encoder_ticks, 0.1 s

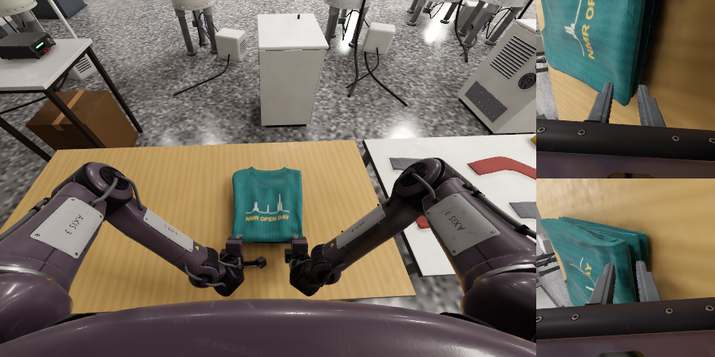R joints 68 17 -147 100 1 -72 52, 383 -98 74, 70 0 -71, -71 0 -70, 26. L joints 66 19 -147 100 11 -71 42, 383 105 74, 70 0 -71, -71 0 -70, 30. Torso joints 930. Base. Head 0 54. Camera 129 0 831, 58 0 -82, 0 -100 0
2817,2236,378,3185,2064,1227,2639,26,2804,2269,377,3190,2168,1235,2527,30,930,0,0,2048,2047,2668

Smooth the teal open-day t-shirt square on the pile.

2824,2265,396,3238,2058,1211,2618,38,2812,2293,385,3241,2173,1217,2503,39,930,0,0,2048,2047,2668
